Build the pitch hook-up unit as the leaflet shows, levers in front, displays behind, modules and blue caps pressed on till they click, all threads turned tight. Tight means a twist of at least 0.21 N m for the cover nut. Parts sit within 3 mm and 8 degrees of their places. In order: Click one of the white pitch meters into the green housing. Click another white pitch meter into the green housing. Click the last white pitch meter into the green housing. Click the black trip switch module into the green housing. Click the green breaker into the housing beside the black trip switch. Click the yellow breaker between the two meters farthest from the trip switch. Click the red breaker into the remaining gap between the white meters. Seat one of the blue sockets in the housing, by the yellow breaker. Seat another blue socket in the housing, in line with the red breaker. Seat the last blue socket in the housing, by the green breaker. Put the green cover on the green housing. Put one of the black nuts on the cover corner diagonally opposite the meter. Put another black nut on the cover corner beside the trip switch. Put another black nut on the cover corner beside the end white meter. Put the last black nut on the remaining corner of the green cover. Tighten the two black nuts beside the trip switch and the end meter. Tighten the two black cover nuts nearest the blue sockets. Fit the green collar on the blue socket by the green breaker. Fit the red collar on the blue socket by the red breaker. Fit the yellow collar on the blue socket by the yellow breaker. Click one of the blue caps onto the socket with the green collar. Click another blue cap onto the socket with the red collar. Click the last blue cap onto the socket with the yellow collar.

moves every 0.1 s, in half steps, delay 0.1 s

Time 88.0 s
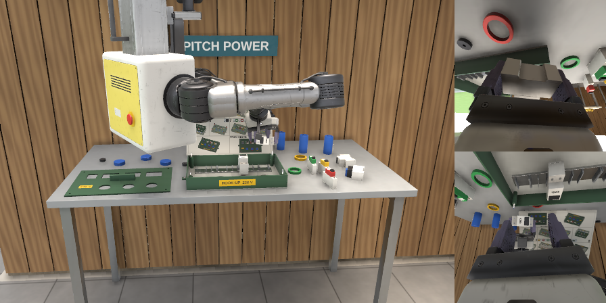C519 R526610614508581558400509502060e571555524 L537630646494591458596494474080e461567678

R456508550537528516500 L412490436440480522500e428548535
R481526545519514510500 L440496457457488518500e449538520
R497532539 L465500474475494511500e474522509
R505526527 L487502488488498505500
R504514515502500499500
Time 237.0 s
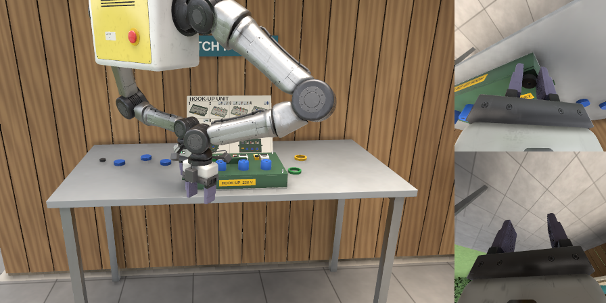C519 R479625499499600499579500439058e553549480 L462639576500600500414500552026e401582629

hold
hold
hold
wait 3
L500498500
L500490500
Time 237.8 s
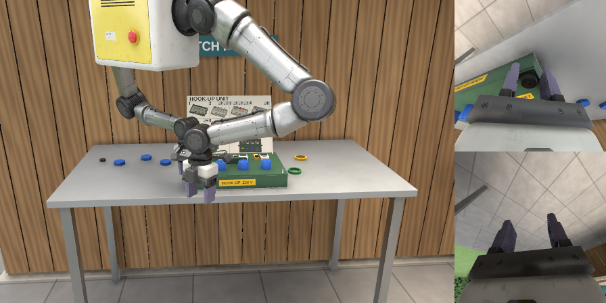C519 R479625499499600499579500439058e553549480 L462639576500600500414500552038e401582629

L500480500
L500470500
L500462500
L500464500
L500472500
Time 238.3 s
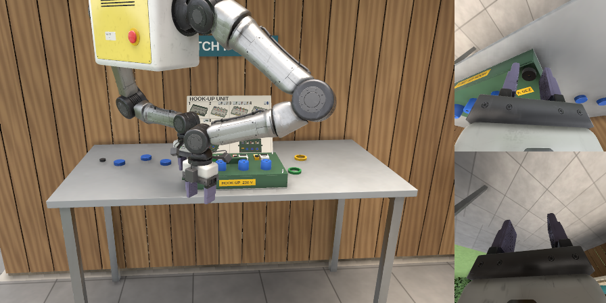C519 R479625499499600499579500439058e553549480 L462632576500600500414500552038e400582630

L500486500
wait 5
R501500502
hold
hold
hold
B500500504
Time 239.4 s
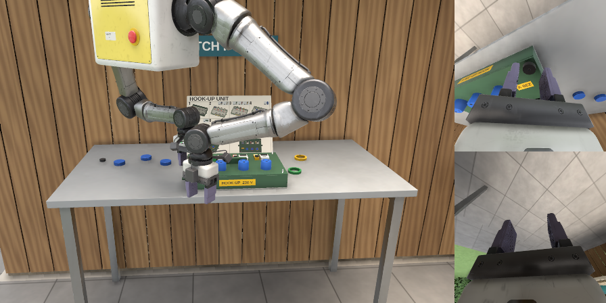C519 R480625499499600499579500439058e553549480 L462630576500600500414500552038e401582630

B500500514
B500500529
B500500545
B500500558
B500500567
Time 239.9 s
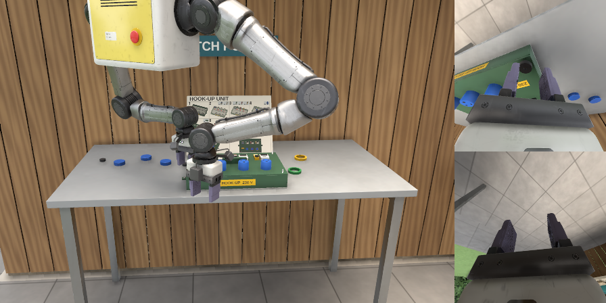C519 R483625502499600499583500445058e558549488 L460630578500600500411500545038e395582627

B500500573
B500500576
B500500574
B500499569
B499499560
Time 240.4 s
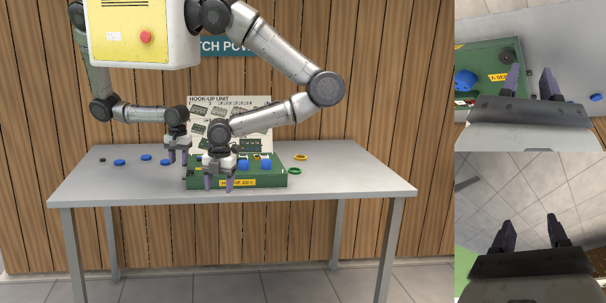C519 R494625516499600499595500468058e569549522 L452630584500600500402500521038e376582615

B499500548
B500501534
B500500518
hold
hold
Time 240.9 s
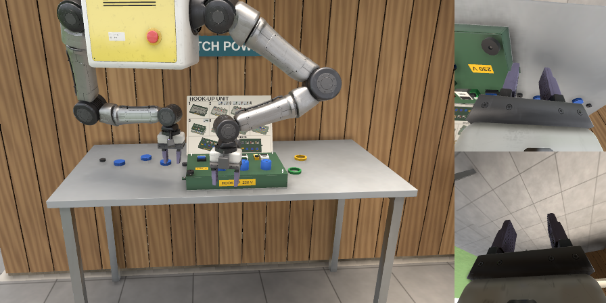C519 R498625525500600499599500483058e572549543 L446630586500600500400500505038e367582604

hold
hold
hold
hold
hold
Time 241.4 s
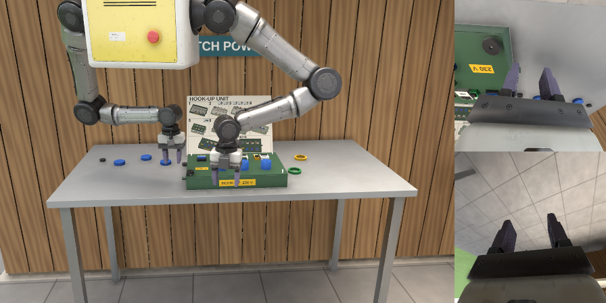C519 R498625525500600499599500483058e572549542 L446630585500600500400500506038e367582604

L498500501
L489502509
L473504520500500500504
L447508540500502500500
L423512558
L405514570500502500500e405456533
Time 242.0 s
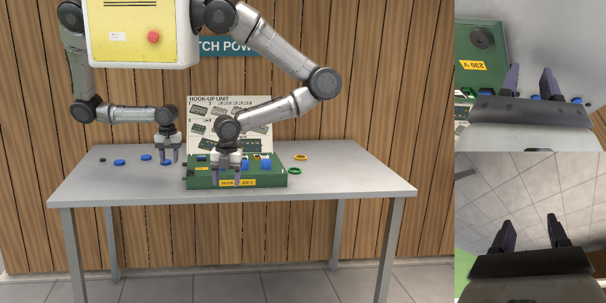C519 R498625525500600499599500483058e572549542 L441630589500600500400500506042e361580606

L396514575500502500500e401446532
L394516579e403442525
L394516579500502500500e408440518
L394516579500504500500e415438514
L394516579e423438511
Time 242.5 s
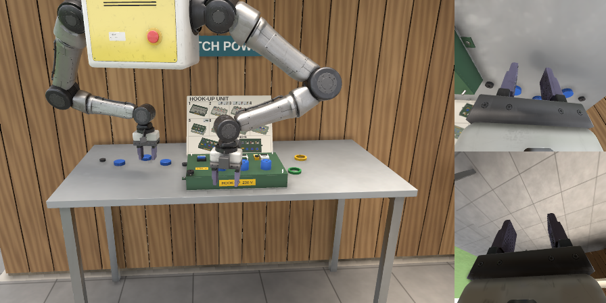C519 R498625525500600499599500483058e572549542 L415634609500600500400500508042e336567613

L394516579501502502500e430438507
L394516579501502502500
L394514579500502500500
L394514579500502500500
L396514578500504500500
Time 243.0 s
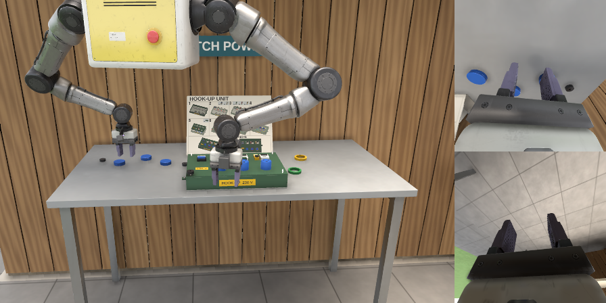C519 R498625525500600499599500483058e572549542 L388638629500600500401500510042e319551614

L396516578
L397516577500502500500e477462507
L403516572e487472509
L423518558e494482508
L447522540500502500500
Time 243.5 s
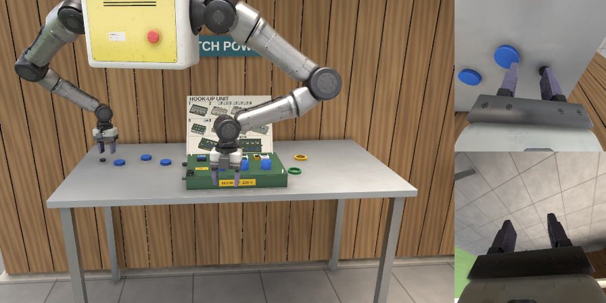C519 R498625525500600499599500483058e572549542 L361642649500600500401500512042e311541615

L473518520
L490512506
L500506500
L500504500
hold
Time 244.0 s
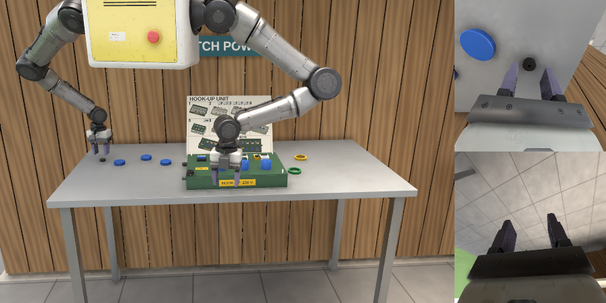C519 R498625525500600499599500483058e572549542 L354646655500600499401500513042e312541616

hold
hold
L502500499500496500500
L502502499500492500500
L501504502501484502500
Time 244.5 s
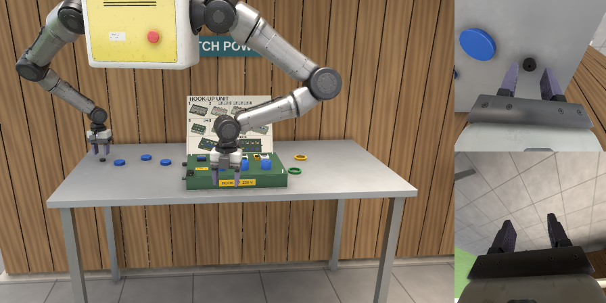C519 R498625525500600499599500483058e572549542 L354646655500600500401500511042e312541616

L501508502501480502500
L503510500500476500500
L503516500500478500500
L500526500500484500500
L500534500500490500500
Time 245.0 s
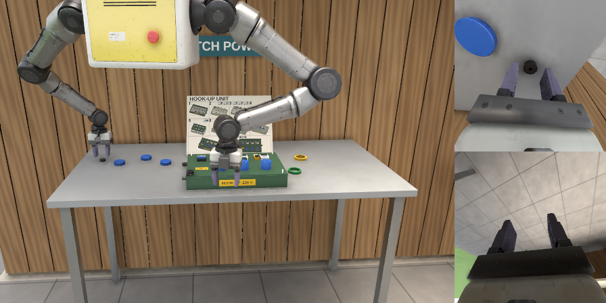C519 R498625525500600499599500483058e572549542 L354649655499600500400499494042e314544616

L500532500
L500522500
L500512500
hold
hold
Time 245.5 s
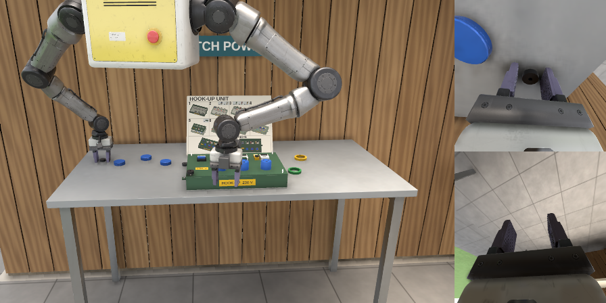C519 R498625525500600499599500483058e572549542 L354655655500600500400500491042e317548616

L500500500500500500460
L500500500500500500460
L500500500500500500460
hold
L500500500500500500465
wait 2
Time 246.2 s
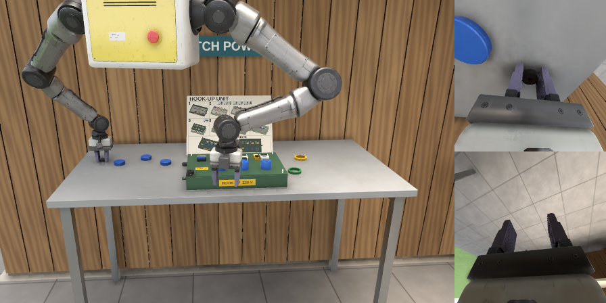C519 R498625525500600499599500483058e572549542 L354655655500600500400500491027e317548616

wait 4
R500500513 L500488500
R502500533500502500484 L504476499500504500500
R502500564500504500500 L521464498500514500500
R502502592500504500500 L548458491500526500500
R505502614500506500500 L582460485500544500500
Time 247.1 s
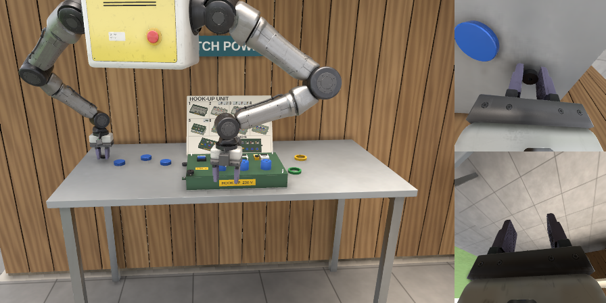C519 R498625534500600499598500481052e573548545 L357650654500600500400500497026e315546616

R504502625500506500500 L605466479500560500500e526504531
R505500630500506500500 L623472475500570500500e541512539
R505500630502506499500 L628474475500572500500e552518543
R505500630502506499500 L630476474499572498500e563522543
R504502628500506500500 L629476472499572498500e571520547
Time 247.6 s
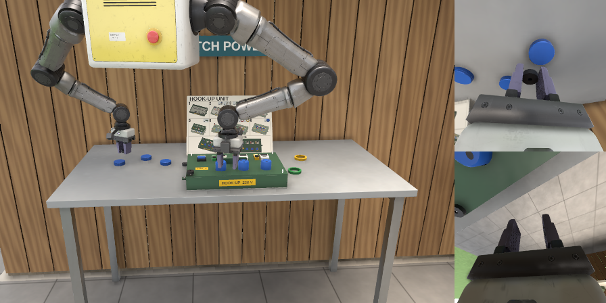C519 R499626566500600499597500476042e574545560 L386642649500600501414499551026e322547623

R505502630500506500500 L629476472500574500500
R505502630500506500500 L630476474500574500500
R504500628500506500500 L630476474500572500500
R502500629503506500500 L630474474500572500500
R505502630503508500500e478490566 L629474472500572500500e613502546
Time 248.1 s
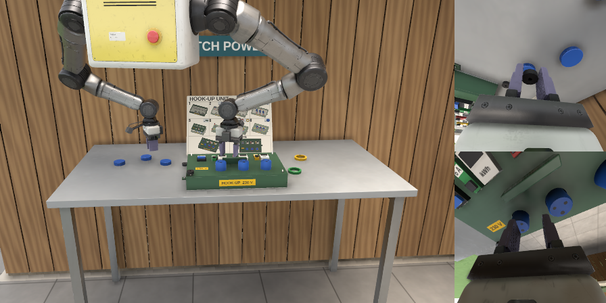C519 R501626603500600499595500470042e570543580 L423635641500600501470499595026e349553637

R507502628500508500500 L627476474500572500500
R505500630500506500500 L627476474500572500500
R504500628502506499500 L623478475498570501500
R504504625502506499500 L603486476499560498500
R503508621500506500500 L577496482499544498500
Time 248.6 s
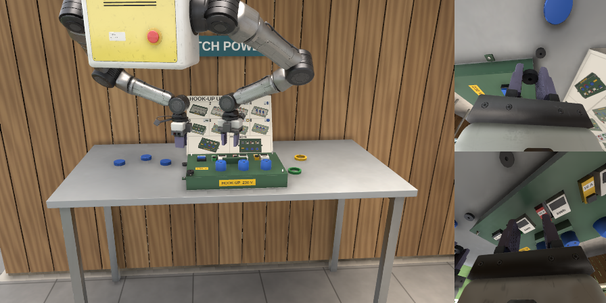C519 R502627633500600499594500465042e563541593 L451630635500600500526500597026e374552644

R502520601501504502500 L543506489500526500500
R501538572503504500500 L520510496500512500500
R502556540 L504510499
R499564517 L499506498
R500552503500500500500
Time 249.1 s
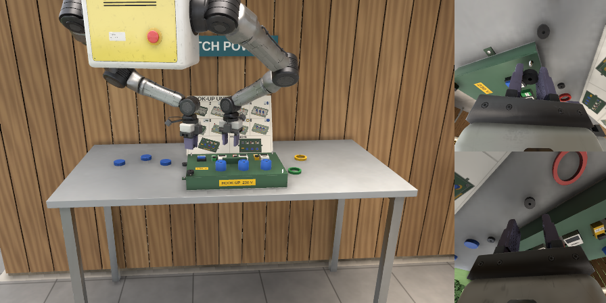C519 R502637653500600500592500462042e550546604 L460631633500600500542500591026e385553644

R502534499
R500516497
R500506497
hold
hold
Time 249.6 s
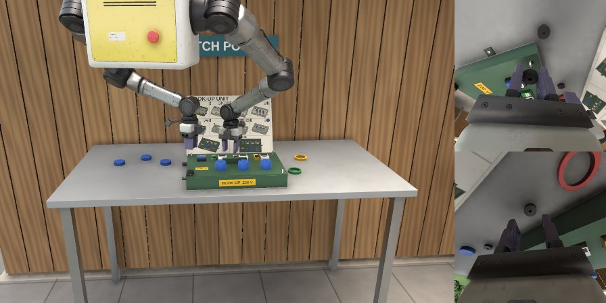C519 R502642653500600500592500462042e548549604 L460631633500600500542500591026e385553644

hold
L500506500
L498512501
L498520501e506502498
L498526501
L501528502
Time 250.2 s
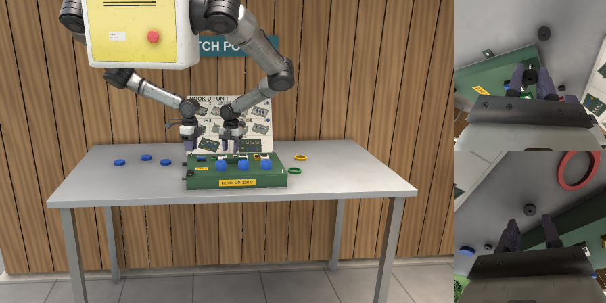C519 R502642653500600500592500462042e548549604 L459634633500600500542500591026e386553643

L500524500
L500518500
L500512500
hold
hold
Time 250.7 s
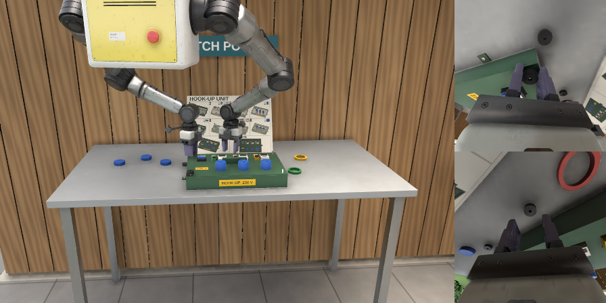C519 R502642653500600500592500462042e548549604 L459639633500600500542500591026e387555641

R501508502500498500500 L500504500500500500512
R501516502
R500530500500496500500
R500540500500494500500
R498546501500494500500 L500500500
R501542502500496500500 L500498500
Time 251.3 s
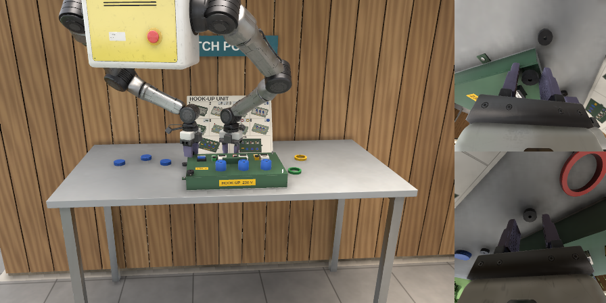C519 R503647653500600500593500464042e545551604 L459639633500600500542500591038e387556641

R500532500
R502520499
R498508501
hold
hold
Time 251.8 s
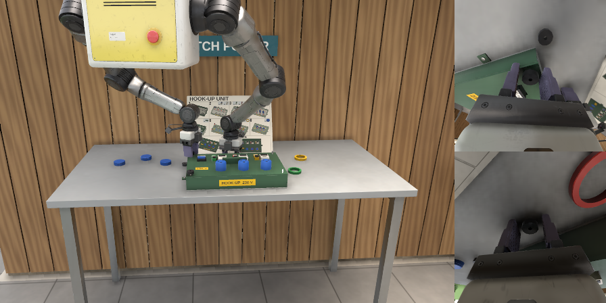C519 R503655653500600500594500466042e541555604 L459639633500600500542500591038e387555641

R500500500499498498460
R500500500499498498460
R500500500500500500460
hold
R502500499500500500466
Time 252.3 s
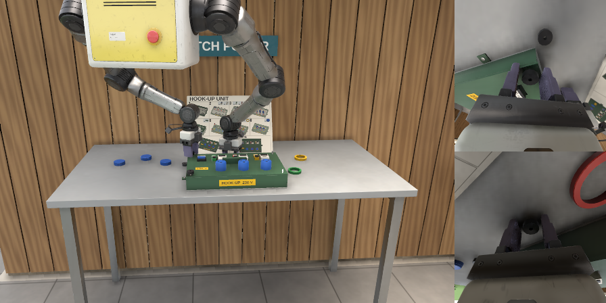C519 R502654653500600499594500467034e540555604 L459639633500600500542500591038e387555641

hold
hold
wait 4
R500490500 L500492500
R500476500 L500480500
R501452502 L501460502
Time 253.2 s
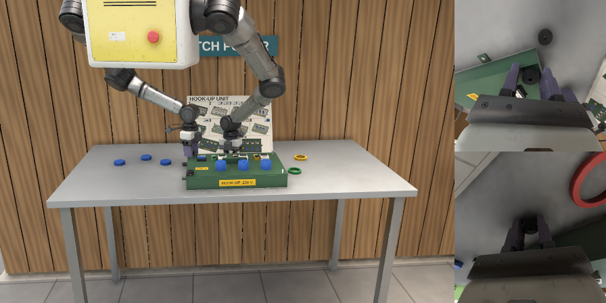C519 R502653653500600500594500467026e542554604 L459638633500600500542500591038e387555642

R503434500e539462503 L501442502
R516428497500506500500e550454497 L500428500
R533430490500512500500 L500426500
R564444480500520500500 L500444500
R592460472498528501500 L500464500500500500500
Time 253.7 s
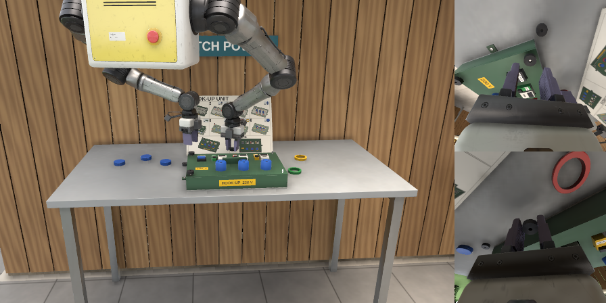C519 R506638652501600500593500463026e552546603 L459624633500600500542500591038e384549646

R613472467498536501500 L502484499
R619476464500540500500 L502494499
R621478463500540500500
R613482467500538500500
R595490472500530500500
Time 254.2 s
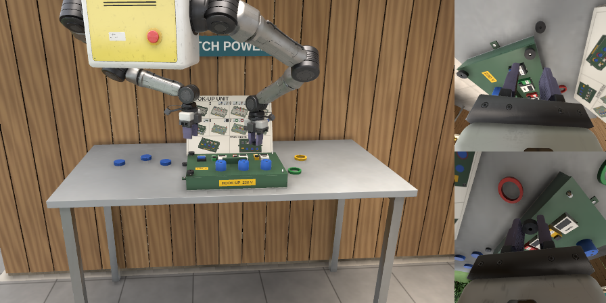C519 R533630644500600500577500436026e569537588 L459619633500600500542500591038e383547648

R568500479500522500500
R537508487500512500500
R516512497
R503510500499502498500
hold
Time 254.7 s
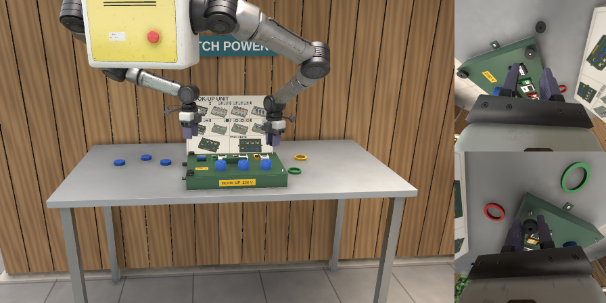C519 R549630639500600500565500424026e574534580 L459619633500600500542500591038e383547648

R500502500500500500500
hold
hold
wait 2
R500504500
R500510500
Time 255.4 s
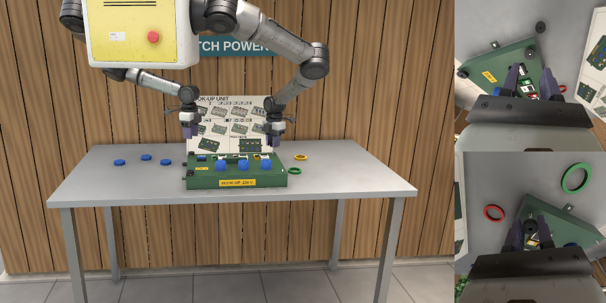C519 R549631640500600500565500424026e574534580 L459619633500600500542500591038e383547648

R500520500e493506511
R501526502
R501528502
R500526500
R499518498
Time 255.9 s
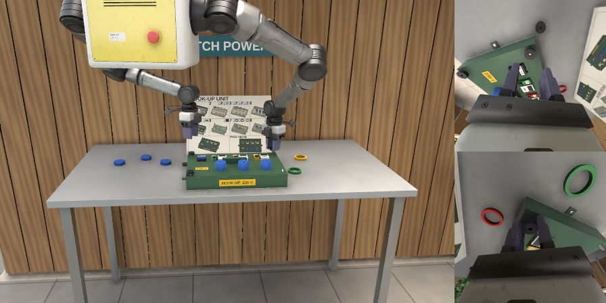C519 R549636640500600500565500424027e572536582 L459619633500600500542500591038e383547648

R499522498
hold
hold
hold
R496512495
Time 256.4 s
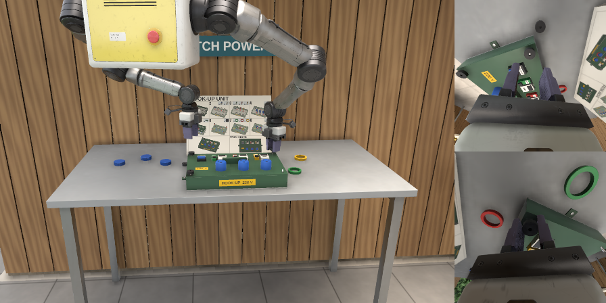C519 R549636640500600500565500424027e572537583 L460619633500600500542500591038e383547648

R496506495
R497492497
R497480497
R500470500
R500472500
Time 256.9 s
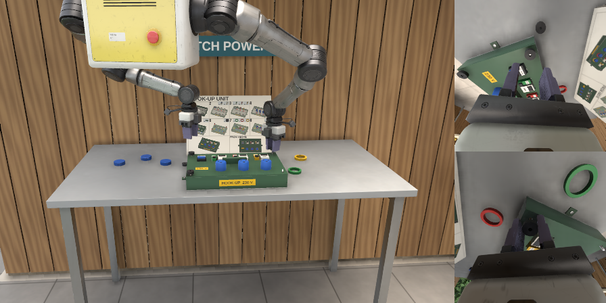C519 R549635640500600500565500424026e573536582 L459619633500600500542500591038e383547648

R500482500
hold
hold
hold
hold
hold
